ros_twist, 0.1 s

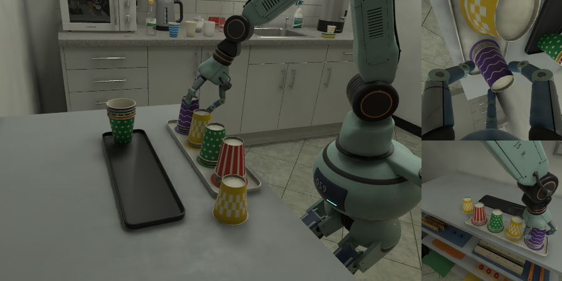R 397 -246 948, 36 -21 -91, 80 -43 42, 68, tips 0 -42 147, 36 21 146, -37 21 147. Base. Camera 756 667 1306, -37 -82 -44, -92 38 7

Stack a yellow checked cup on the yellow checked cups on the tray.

twist: {linear: {x: 0.005, y: 0.026, z: 0.125}, angular: {x: 0.00, y: 0.00, z: 0.22}}
gripper: {position: 0.068}
thumb: {thumb_x: 0.000, thumb_y: 0.000, thumb_z: 0.000}
index: {index_x: 0.000, index_y: 0.000, index_z: 0.000}
middle: {middle_x: 0.000, middle_y: 0.000, middle_z: 0.000}
cmd_vel: {linear: {x: 0.000, y: 0.000}, angular: {z: 0.00}}
